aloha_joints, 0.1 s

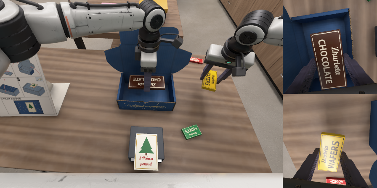R joints 99 53 -109 104 78 -73 74, 518 -291 130, 24 -9 -97, 35 94 0, 53. L joints 92 3 -100 69 96 -82 153, 504 -23 126, 0 0 -100, -100 4 0, 70. Torso joints 370. Base. Head 0 55. Camera 142 0 549, 57 0 -82, 0 -100 0
[1.612, 0.054, -1.737, 1.201, 1.669, -1.433, 2.666, 0.54, 1.733, 0.932, -1.894, 1.817, 1.362, -1.276, 1.286, 0.41, 0.370, 0.000, 0.000, 0.000, 0.001, 0.959]

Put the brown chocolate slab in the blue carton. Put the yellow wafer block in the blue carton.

[1.592, 0.048, -1.745, 1.189, 1.657, -1.419, 2.661, 0.51, 1.734, 0.931, -1.894, 1.816, 1.362, -1.277, 1.286, 0.39, 0.370, 0.000, 0.000, 0.000, 0.002, 0.958]
